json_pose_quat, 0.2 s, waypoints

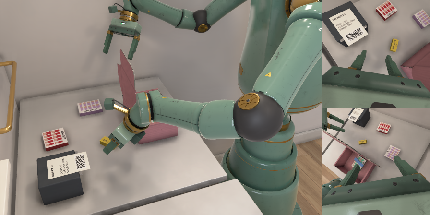R 587 -98 231, 25 57 -78, 91 -41 -1, 100. L 545 265 108, 55 -22 -81, -39 -92 -2, 56. Base. Camera 367 935 712, 5 -82 -57, -100 -6 0
{"right": {"position": [0.587, -0.098, 0.231], "rotation": [0.183, -0.794, -0.509, -0.278], "gripper": 0.100}, "left": {"position": [0.545, 0.265, 0.108], "rotation": [0.053, 0.931, -0.192, 0.306], "gripper": 0.056}, "base": [0.000, 0.000, 0.000]}

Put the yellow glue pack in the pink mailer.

{"right": {"rotation": [0.184, -0.794, -0.509, -0.278]}, "left": {"position": [0.569, 0.225, 0.099], "rotation": [0.042, 0.948, -0.211, 0.235]}}
